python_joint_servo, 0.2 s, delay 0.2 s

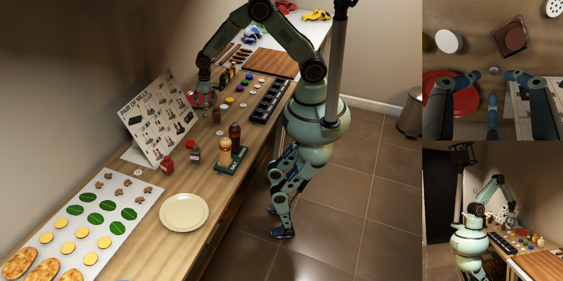R joints 2 32 104 1 38 -41, 485 -16 71, 0 0 -100, 78 63 0, 49, tips 0 -32 147, 28 16 147, -28 16 146. Torso joints 294. Base. Camera 377 1540 1088, 4 -78 -63, -100 -4 -1
arm.servo_j([0.034, 0.555, 1.810, 0.011, 0.664, -0.717])
arm.gripper.move(0.049)
arm.move_thumb(0.000, -0.032, 0.147)
arm.move_index(0.028, 0.016, 0.147)
arm.move_middle(-0.028, 0.016, 0.146)
torso.move(0.294)
base.move(0.000, 0.000, 0.000)

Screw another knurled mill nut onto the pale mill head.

arm.servo_j([0.030, 0.564, 1.812, 0.006, 0.649, -0.710])
arm.gripper.move(0.048)
arm.move_thumb(0.000, -0.030, 0.147)
arm.move_index(0.025, 0.015, 0.147)
arm.move_middle(-0.026, 0.015, 0.146)
